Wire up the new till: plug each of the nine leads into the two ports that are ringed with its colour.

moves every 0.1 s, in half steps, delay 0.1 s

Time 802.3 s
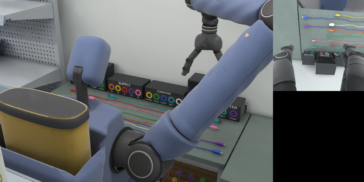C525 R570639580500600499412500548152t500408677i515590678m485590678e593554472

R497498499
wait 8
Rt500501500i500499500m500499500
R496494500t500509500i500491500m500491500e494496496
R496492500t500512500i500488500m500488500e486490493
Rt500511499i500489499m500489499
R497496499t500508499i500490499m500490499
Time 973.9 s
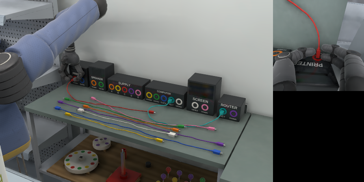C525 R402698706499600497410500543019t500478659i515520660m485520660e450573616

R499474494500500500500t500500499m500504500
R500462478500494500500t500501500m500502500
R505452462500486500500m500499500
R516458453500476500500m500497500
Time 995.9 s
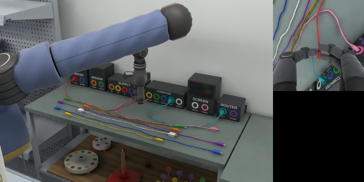C525 R499693627499600500491500600002t500487658i515509661m485515658e527568529

R464482526499466504500
R464488526499466504500
R463492525499464502500e484488537
R463494525499464502500e481488541
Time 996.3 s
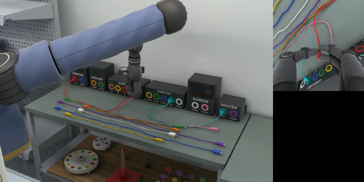C525 R491690633497600499465500594002t500487658i515509661m485515658e524565536

R464496524499466502500e481490538
R464498524498466503500e483500539
R464498526499466502500e481500541
R462500530499464502500e478498546
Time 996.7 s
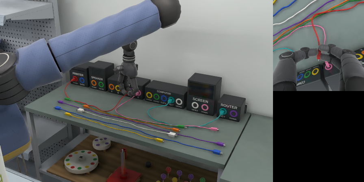C525 R484689638496600497443500582002t500487658i515509661m485515658e519562545

R461506531499464502500e476500549
R461512539499466502500e471502555
R459518545499466502500e467510565
R461524549497470500500e466518566
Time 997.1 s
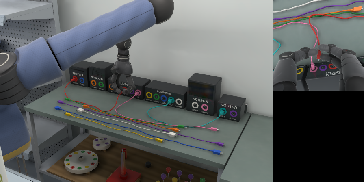C525 R477691645495600494423500564002t500487658i515509661m485515658e514561555

R465528546499476502500e467520562
R479518530500488500500e479512537
Re494506513
hold
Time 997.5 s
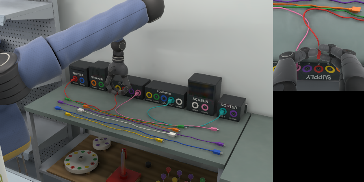C525 R471697654495600492413500550002t500487658i515509661m485515658e507564567

R497496498
hold
hold
R496498502
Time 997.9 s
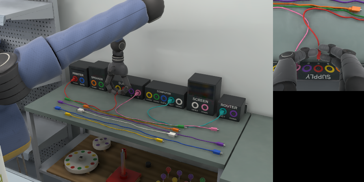C525 R470696654496600492413500550002t500487658i515509661m485515658e507564567

R494498501500498500500
hold
R497498500500500500500
hold
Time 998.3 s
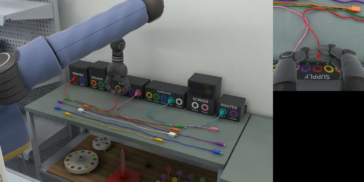C525 R470696655496600492413500549002t500487658i515509661m485515658e507564567

hold
hold
R503496509
R509494518
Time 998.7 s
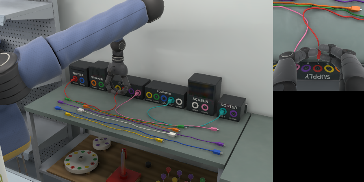C525 R470696655495600492413500549002t500487658i515509661m485515658e507564567

R510496524498502499500
R512496525
R508496520
R505496513
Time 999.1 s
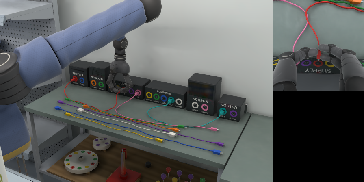C525 R473696660496600491414500550002t500487658i515509661m485515658e505564571

R503502509
R504506508
R503508507
R501506506
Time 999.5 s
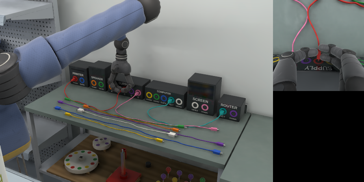C525 R474697662496600491414500550002t500487658i515509661m485515658e504565572

R501504506
R502502504
R502500501
R503500500
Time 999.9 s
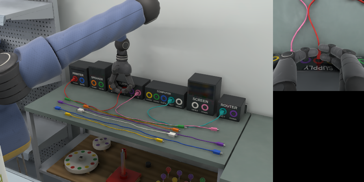C525 R475699663496600492413500550002t500487658i515509661m485516658e504567573

R499500502
R494498505
R497498505
R501498506
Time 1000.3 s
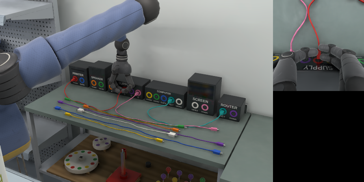C525 R475699663496600492414501550002t500487658i515509661m485515658e503567574

R504498505
R503498507
R503498507
hold
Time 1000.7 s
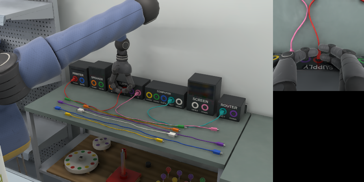C525 R475699664496600492413501550002t500487658i515509661m485515658e503567574

hold
R503498509500502500500
R506498512503504500500
R507498515503504500500
R509496516501504498500
R509496518501504498500
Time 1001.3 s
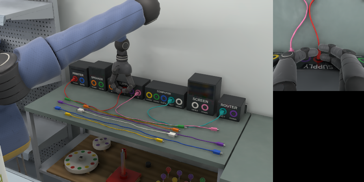C525 R476699664497600495413500549002t500487658i515509661m485515658e504567573

R509496518
R509496518500508500500
R511496520
hold
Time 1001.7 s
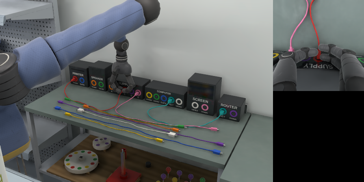C525 R476699665499600497412500548002t500487658i515509661m485515658e504567572

hold
R504496512t500519486i500481488m500485492
R499496504t500508494i500493494m500493497
R499496502t500494500i500508498m500503501e498498503
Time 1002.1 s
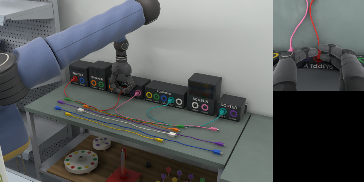C525 R476699665499600497412500548002t500487658i515509661m485515658e505567572

R497496500t500489501i500513499m500507501
R496492499t500489502i500514500m500507502
R497488500t500493501i500508501m500507502
R496480502t500498500i500502501m500506502
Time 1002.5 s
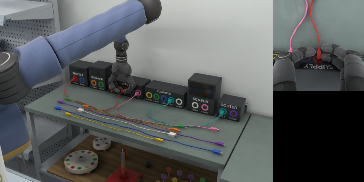C525 R476699664498600497413500549019t500478659i515520660m485519659e505566571

R497470500i500499500
R500452490499506502500t500501500i500499500m500503500
R504438476500510500500
R515434461500516500500m500499499
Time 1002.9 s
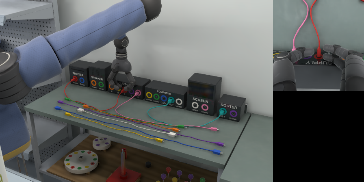C525 R476694664498600496414500551024t500476659i515522660m485525661e505563570

R529442455500518500500m500497500e525474447
R552466446500522500500m500497500e531484439
R571486440500526500500e539498430
R583498433499528502500e544510426
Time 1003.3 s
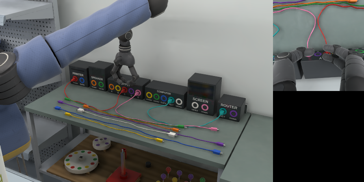C525 R483682655498600498421500562023t500477659i515522660m485523661e511557557

R586498436500528500500
R585498437498528499500
R582496438498526499500
R582496438500526497500e528510432
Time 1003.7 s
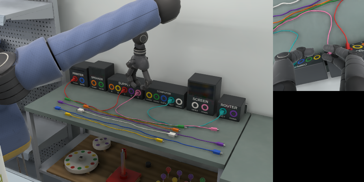C525 R501683641497600498436500577023t500477659i515522660m485522660e520559541

R582496438501528498500e525506430
R582496438501528498500e524510431
R583496436498528499500e522514437
R583498436498526499500e520516436
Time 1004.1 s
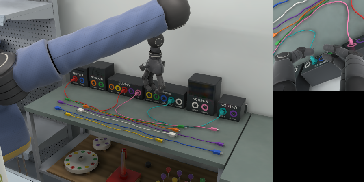C525 R520682627498600499453499588023t500477659i515522660m485522660e526560525

R585498437501528498500e518516439
R583498436500528497500e515516440
R583496436500528497500e512514448
R583496436500528497500e511516449
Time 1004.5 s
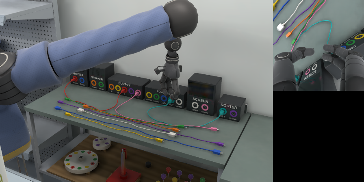C525 R538683614498600500471500596023t500477659i515522660m485522660e529562511

R583496436501526498500e510516451
R583496436500526500500e509516452
R583498436498528499500e507516459
R582504438500528497500e507520466
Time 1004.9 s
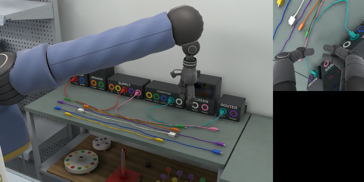C525 R556683600498600500491499600023t500477659i515522660m485522660e531565498

R580516438500528497500e507526469
R572536443500530497500e509534477
R565554448500528497500e510540485
R550562459500524497500
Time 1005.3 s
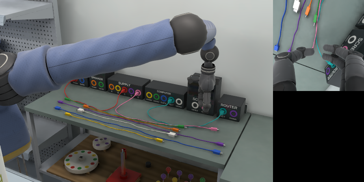C525 R574687587499600500512500599023t500477659i515522660m485522660e533569491

R539558469500520497500
R520536482500512497500
R505510493
hold
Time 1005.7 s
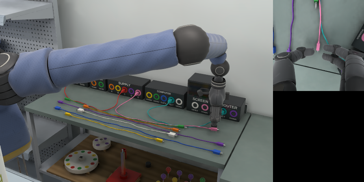C525 R583699580499600500526500596023t500477659i515522660m485522660e534576489

hold
hold
hold
R489510502
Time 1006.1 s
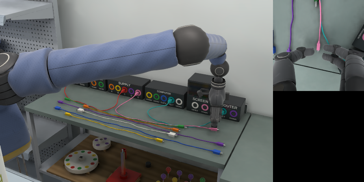C525 R583699580500600500526500596023t500477659i515522660m485522660e534576488

R481520503500498500500
R482526502
R487522501
R493522500
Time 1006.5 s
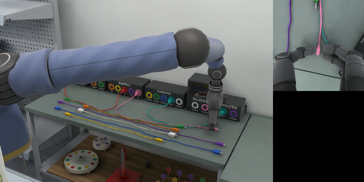C525 R580704581500600500526500597023t500477659i515522660m485522660e535578489

R496518499e502512511
R497510500e500506510
R497500500
Rm500500499
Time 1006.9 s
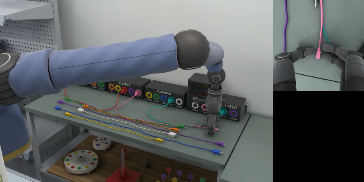C525 R580707581500600500526500597023t500477659i515522660m485522660e535580489

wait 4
R498496499
Rm500500501
hold
hold
Rt500505500i500495500m500495500
hold
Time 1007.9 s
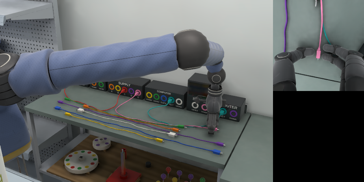C525 R580707581500600500526500597022t500477659i515522660m485521660e535580489

Rt500505500i500495500m500495500
Rt500503500i500495500m500495500
Rt500503500i500495500m500495500
Rt500503500i500495500m500495500
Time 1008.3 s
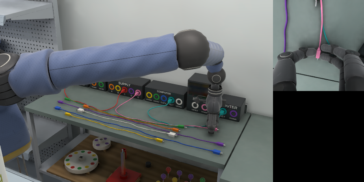C525 R580707581500600500526500597010t500483659i515515660m485515660e535580489

Rt500499500i500495500m500498500
Ri500495500m500500499
Rt500499499i500494499
Ri500494499
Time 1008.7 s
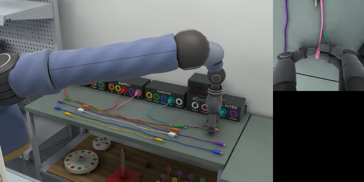C525 R580707581500600500526500597007t500482659i515510661m485513660e535580489

Rt500505498i500497498m500497499
Rt500514492i500491493m500489495
Rt500522486i500484489m500483491
Rt500523485i500482488m500481489
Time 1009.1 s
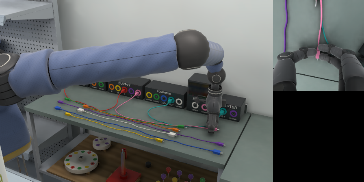C525 R580707581500600500526500597004t500484658i515508660m485512659e535580489

Rt500523484i500481488m500481489
Rt500523484
hold
Rm500480489
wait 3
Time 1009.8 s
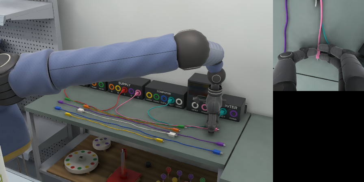C525 R580707581500600500526500597003t500485659i515508661m485512660e535580489

R498494499
R498490499
R496482499
R496472499
R497466500
